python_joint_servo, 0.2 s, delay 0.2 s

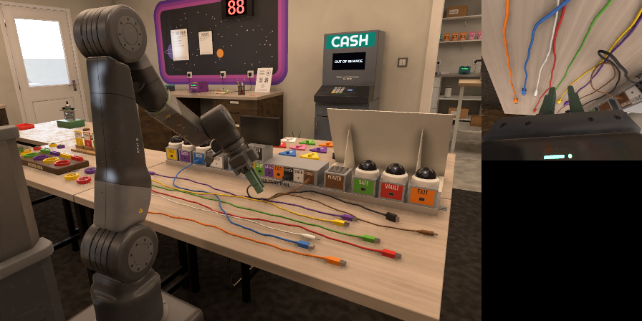R joints -6 14 110 -37 51 93, 459 -113 102, 22 -44 -87, 90 43 1, 23. Torso joints 299. Base. Camera -304 -561 453, 80 53 -29, 55 -84 -3
arm.servo_j([-0.110, 0.247, 1.923, -0.639, 0.892, 1.629])
arm.gripper.move(0.023)
torso.move(0.299)
base.move(0.000, 0.000, 0.000)

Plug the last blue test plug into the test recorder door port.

arm.servo_j([0.172, 0.250, 1.933, -0.648, 0.891, 1.637])
